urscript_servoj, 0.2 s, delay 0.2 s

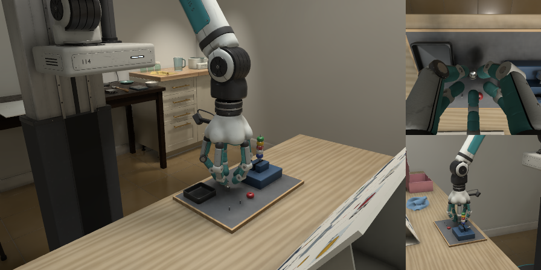R joints -1 52 95 0 32 -29, 619 9 50, 0 0 -100, 87 50 0, 31, tips 0 -24 147, 22 -7 146, 14 19 147, -13 18 146, -21 -7 146. Torso joints 791. Camera 976 -510 368, -60 73 -33, 77 64 -2
servoj([-0.0152, 0.9159, 1.6533, -0.0030, 0.5668, -0.5022])
rq_move(205)
set_thumb([0.000, -0.024, 0.147])
set_index([0.022, -0.007, 0.146])
set_middle([0.014, 0.019, 0.147])
set_ring([-0.013, 0.018, 0.146])
set_little([-0.021, -0.007, 0.146])
set_torso([0.791])

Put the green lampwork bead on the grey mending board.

servoj([-0.0534, 0.7743, 1.6743, -0.0027, 0.6900, -0.4645])
rq_move(183)
set_thumb([0.000, -0.031, 0.147])
set_index([0.029, -0.009, 0.146])
set_middle([0.018, 0.024, 0.146])
set_ring([-0.018, 0.024, 0.147])
set_little([-0.028, -0.009, 0.147])
